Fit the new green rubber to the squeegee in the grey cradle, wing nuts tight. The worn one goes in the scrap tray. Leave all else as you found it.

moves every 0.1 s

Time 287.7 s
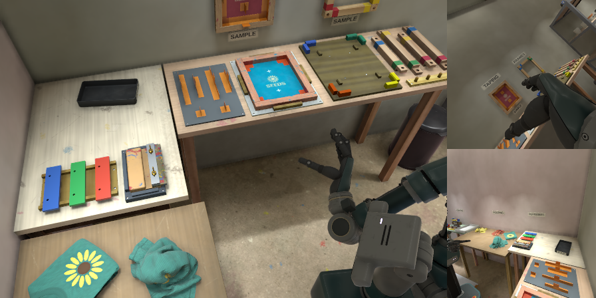C551 R562684404439490578577470556096t515488623i521606624m504606625r487607622l472604602e635652364

R500500499
R501499499
R501496499e500497501
R501493499e500493501
R500489498e499489501
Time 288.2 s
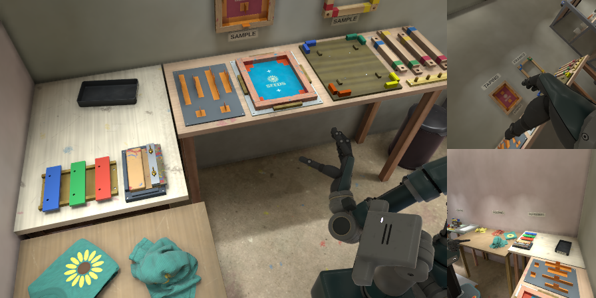C551 R562682404439490578577470556096t515488623i521606624m504606625r487607622l472604602e635650364

R500486498e499487501
R500482499e500483501
R501479499e500480501
R501476499e501478501
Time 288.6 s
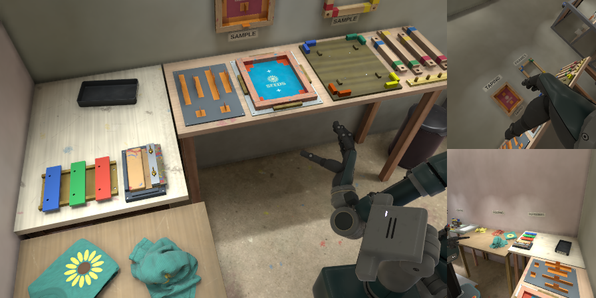C551 R562675404439490579577470556096t515488623i521606624m504606625r487607622l472604602e635644363

R501473499e503477500
R500473499e503477499
R500475499e502478500
R500477498e500479501
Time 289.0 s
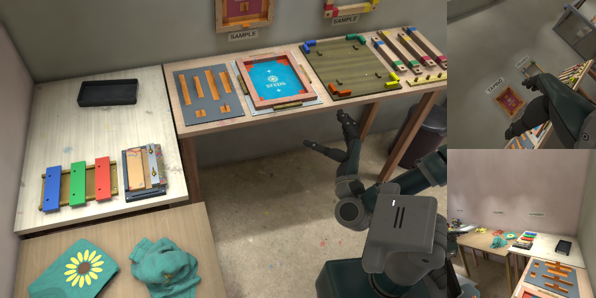C551 R562664404439490579577470556096t515488623i521606624m504606625r487607622l472604602e636634363

R501478499e500479502
R501478499e499478502
R501477499e500477501
R500476498e500477500
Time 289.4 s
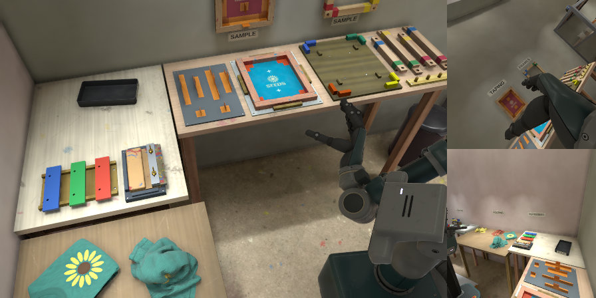C551 R562655404439490578577470556096t515488623i521606624m504606625r487607622l472604602e636625363

R500477498e500478501
R500479499e499479502
R501478499e500479502
R501478499e500478502
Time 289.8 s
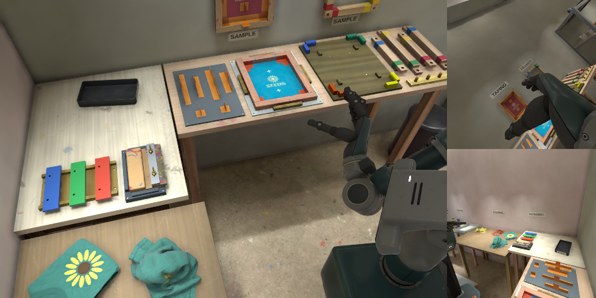C551 R562647404439490579577470556096t515488623i521606624m504606625r487607622l472604602e636616363

R501477498e500478501
R500478499e500478501
R500478499e500479501
R501478499e500479502
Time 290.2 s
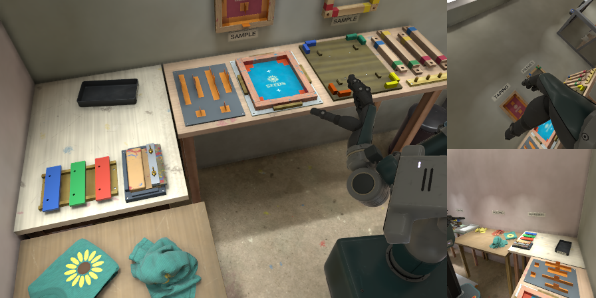C551 R562637404439490578577470556096t515488623i521606624m504606625r487607622l472604602e636606363

R501477498e500478501
R501477498e500478501
R500477498e500478501
R500478499e500479502
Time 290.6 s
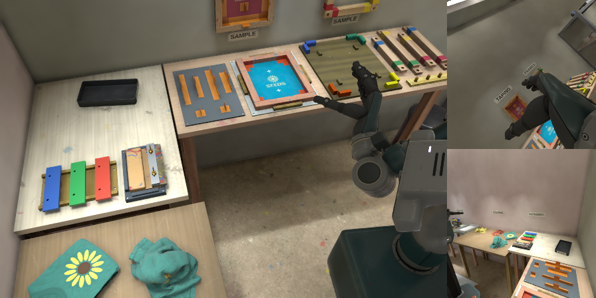C551 R562628404439490579577470556096t515488623i521606624m504606625r487607622l472604602e636597363

R501479499e500479502
R501478499e500479501
R501478499e500479501
R501477498e500479501
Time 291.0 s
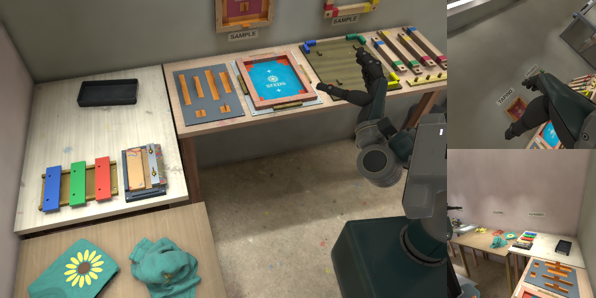C551 R562619404439490579577470556096t515488623i521606624m504606625r487607622l472604602e636588363

R501478498e500478501
R501478499e500478501
R500478499e499479502
R500477499e500479502
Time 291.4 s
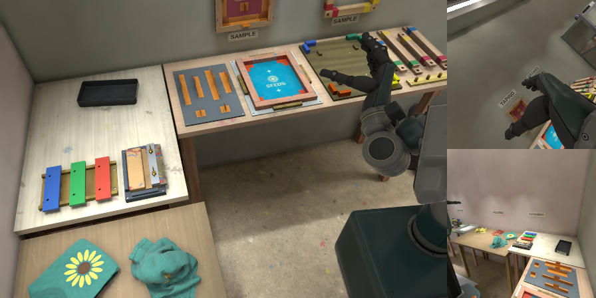C551 R562611404439490578577470556096t515488623i521606624m504606625r487607622l472604602e636579363

R500477498e500478501
R501477498e500478501
R501477498e500478501
R501478499e500478502
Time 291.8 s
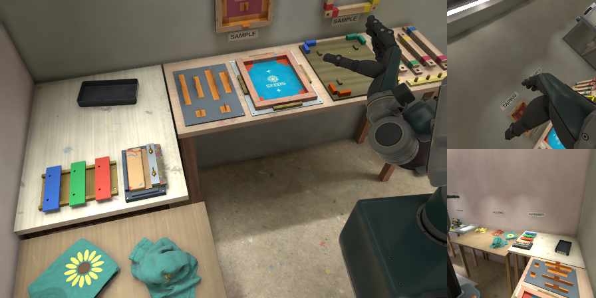C551 R562600404439490579577470556096t515488623i521606624m504606625r487607622l472604602e636570363

R501478499e500478502
R500479498e499478502
R500480498e498479503
R500484498e496480504
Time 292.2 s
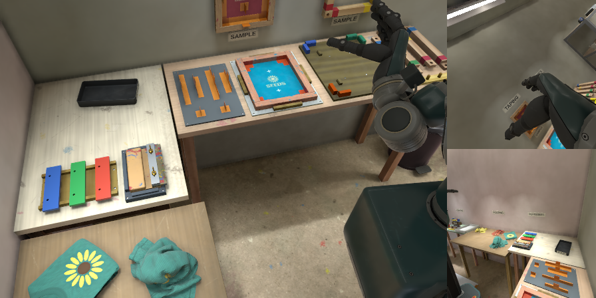C551 R562593404439490578577470556096t515488623i521606624m504606625r487607622l472604602e636561363

R501487499e497485503
R501491499e499491502
Re501496501
hold
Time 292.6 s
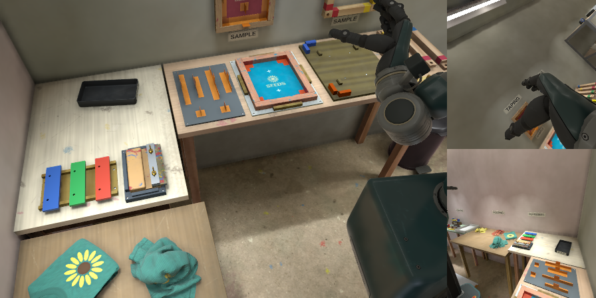C551 R562588404439490578577470556096t515488623i521606624m504606625r487607622l472604602e635556364

R501499498
hold
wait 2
B501500501
B504499506
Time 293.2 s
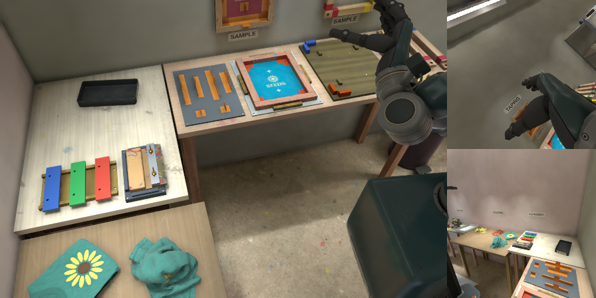C551 R562588404439490578577470556096t515488623i521606624m504606625r487607622l472604602e635556364

B509497514
B515494523
B521492531
B527491539
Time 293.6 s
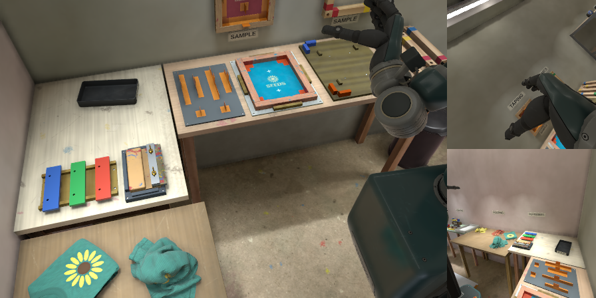C551 R559588407435490575574470560096t515488623i521606624m504606625r487607622l472604602e633556372

B532490547
B536489554
B540488560
B544487565
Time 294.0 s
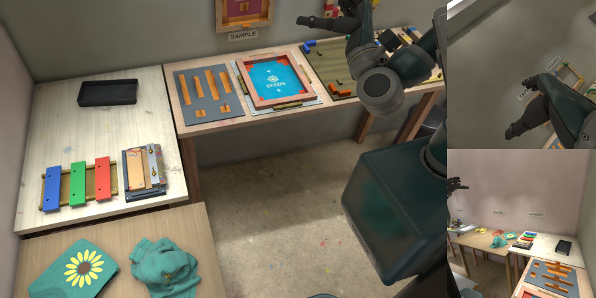C551 R546588417424490565564470571096t515488623i521606624m504606625r487607622l472604602e625556392

B547486570
B550485575
B553484580
B556484584
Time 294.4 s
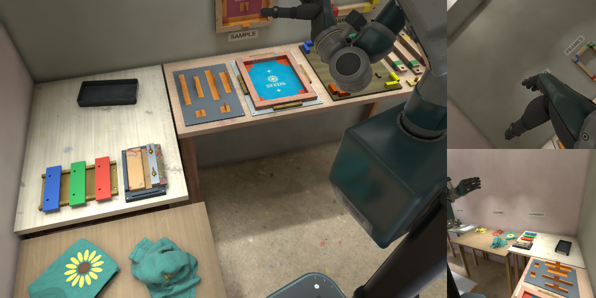C551 R524588428411490545546470584096t515488623i521606624m504606625r487607622l472604602e609556419

B558484586
B559484588
B560483589
B560483590
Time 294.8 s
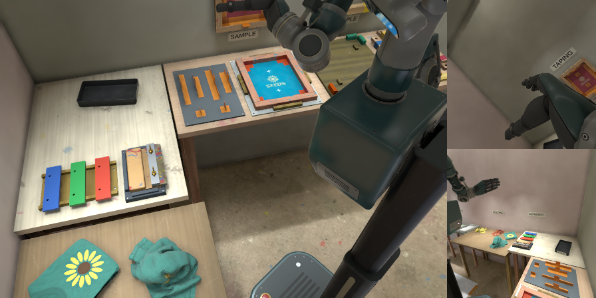C551 R499588434403490521523470592096t515488623i521606624m504606625r487607622l472604602e584556446

B560483589
B559483588
B558484586
B556484583
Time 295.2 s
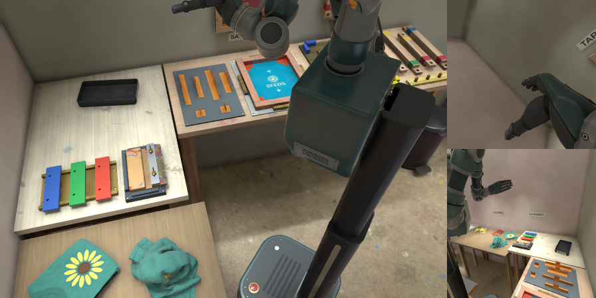C551 R473588433401490497500470595096t515488623i521606624m504606625r487607622l472604602e552556466

B554485580
B551485576
B547486571
B543486565
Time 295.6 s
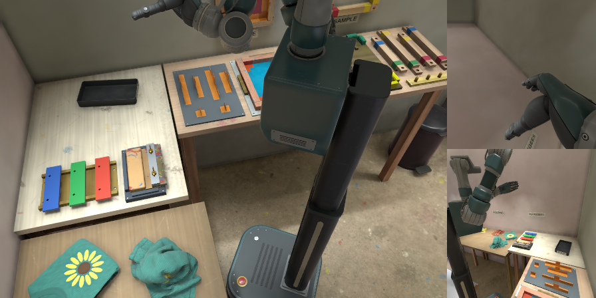C551 R451588427403490476480470593096t515488623i521606624m504606625r487607622l472604602e521556476

B539488559
R502499498 B535489553
B531490546
B526491539
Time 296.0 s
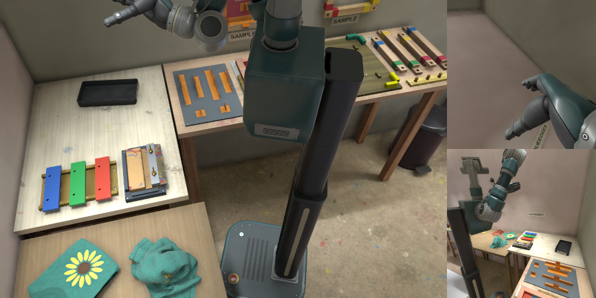C551 R438588421408490462467470589096t515488623i521606624m504606625r487607622l472604602e498556479

B521493531
B515495523
B509496515
hold
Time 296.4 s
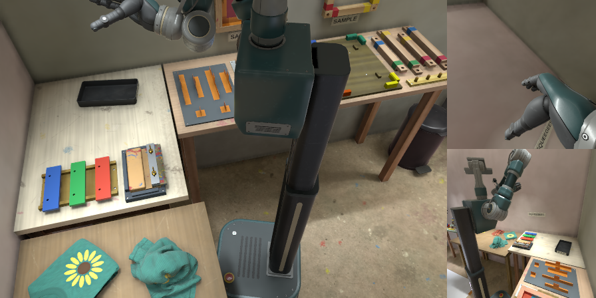C551 R432588417410490457461470587096t515488623i521606624m504606625r487607622l472604602e488556480

hold
hold
hold
hold
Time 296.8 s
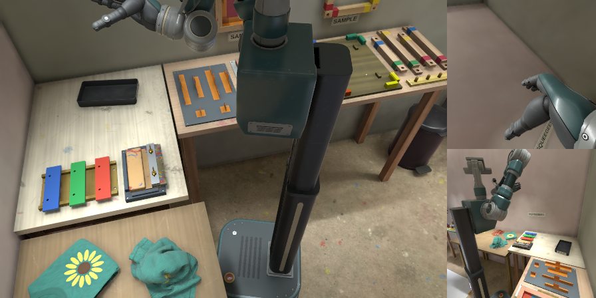C551 R433588418410490457461470587096t515488623i521606624m504606625r487607622l472604602e488556480

hold
R501501498
R501503497499499498500
R500508497498499495500
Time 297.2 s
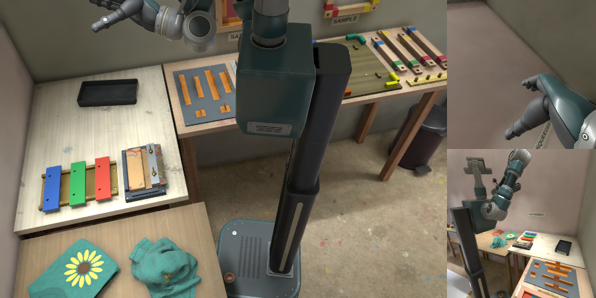C551 R433589417411491456460472587096t515488623i521606624m504606625r487607622l472604602e487556480

R497513497497498492500
R496519496496497489500
R495524494494496486500
R496528493493496483500
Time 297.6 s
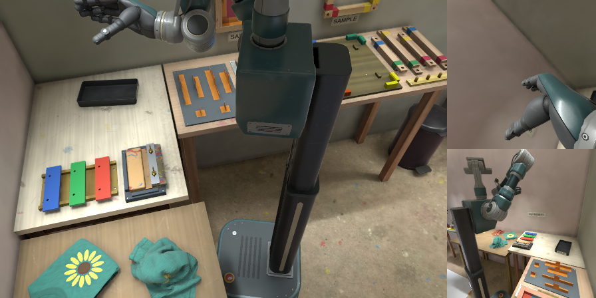C551 R430598416412503453453485587096t515488623i521606624m504606625r487607622l472604602e482560483

R498532492492495480500
R500536490490494478500
R503540489488494475500
R507542487486494473500
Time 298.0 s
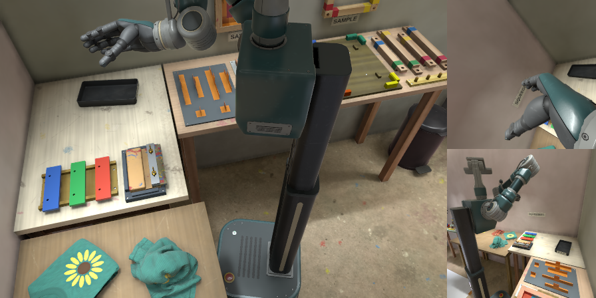C551 R430611413418519445446511584096t515488623i521606624m504606625r487607622l472604602e474567488

R512543485485493470500
R517543483483493468500
R522540482481493467500e476540521
R528536480479493465500e477545522
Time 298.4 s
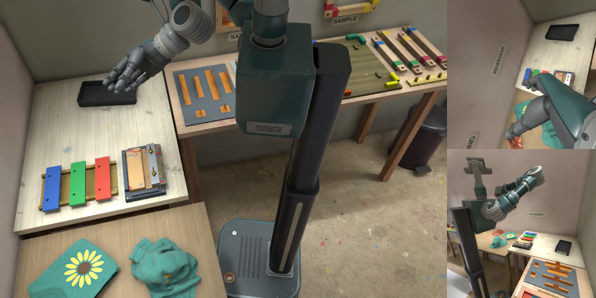C551 R438631405439537430456558568096t515488623i521606624m504606625r487607622l472604602e465581495

R532531479478493463500e480548522
R536524479476494462500e485550522
R539515479474496461500e488552522
R540505480473497461500e491555522
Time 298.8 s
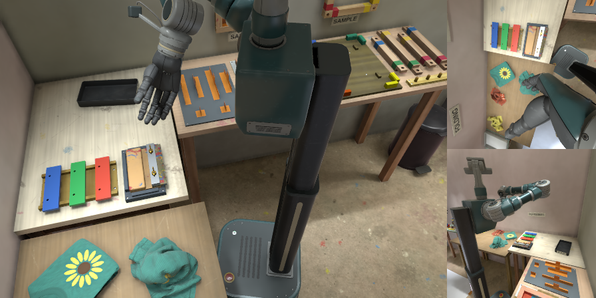C551 R453640396464534413494592539096t515488623i521606624m504606625r487607622l472604602e458600503

R538495482472498460500e495556522
R534485486471499459500e500559524
R528476490470500458500
R520469495470502458500
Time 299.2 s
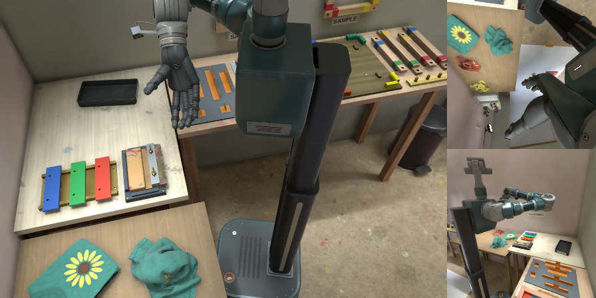C551 R465634391477515404541591504096t515488623i521606624m504606625r487607622l472604602e457622511

R511464500470504459500
R502462505470505459500
R492465509469506458500
R480471511470509456500e526555515
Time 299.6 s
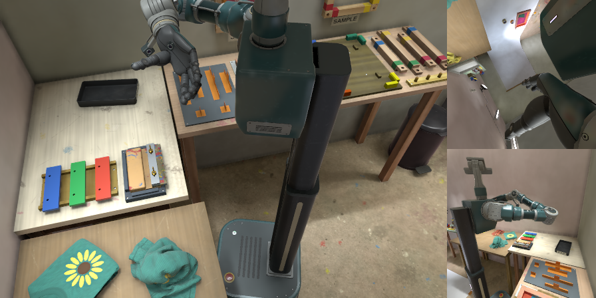C551 R466618393470488405582548468096t515488623i521606624m504606625r487607622l472604602e464643518

R467481513471511456500e529549514
R455494516472515456500e532545512
R446509520475518456500e535543510
R441523524479521456500e536539509
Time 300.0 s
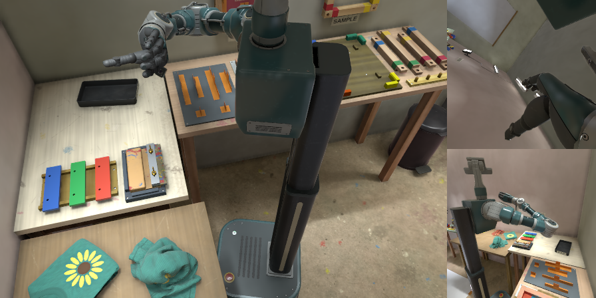C551 R448615401442481421581477446096t515488623i521606624m504606625r487607622l472604602e476661523

R440538527483523456500e536534508
R444553529487524457500e536529507
R452565531491524459500e537524507
R462576532495523460500
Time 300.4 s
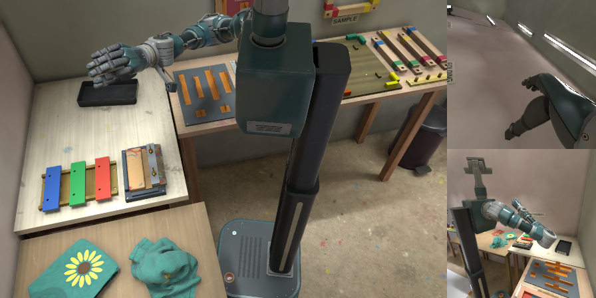C551 R422640417415516450524427436096t515488623i521606624m504606625r487607622l472604602e490672526

R473580532497521462500
R484582531500520464500e532513506
R494582529502518466500e529511505
R504578527504516468500e527508504
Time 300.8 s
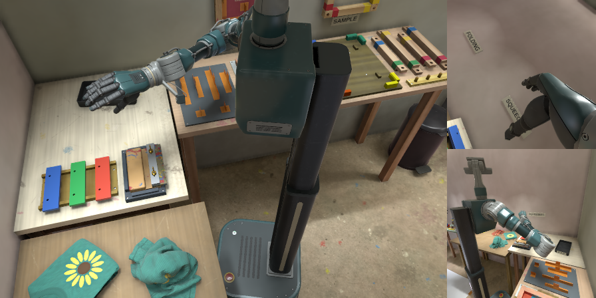C551 R417670429421553469475426438096t515488623i521606624m504606625r487607622l472604602e503678528

R512572525505513471500e525504504
R517564522505511474500e522502504
R520556519505509477500e518500504
R520547515505508480500e515500505
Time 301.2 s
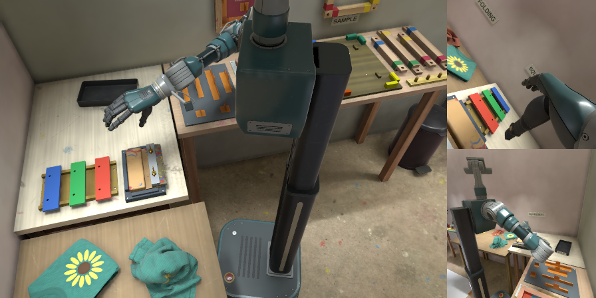C551 R425701441445582486437448442096t515488623i521606624m504606625r487607622l472604602e512680529

R520538512504506483500e512499503
R517529509503504487500e510499503
R513519507503503491500e507498503
R508511504502502495500e504499502
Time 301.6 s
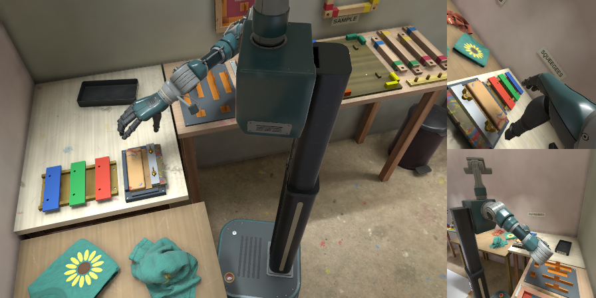C551 R432712445459591492426462444096t515488623i521606624m504606625r487607622l472604602e516680530

Re502499501
hold
R501499498
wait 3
R501500498
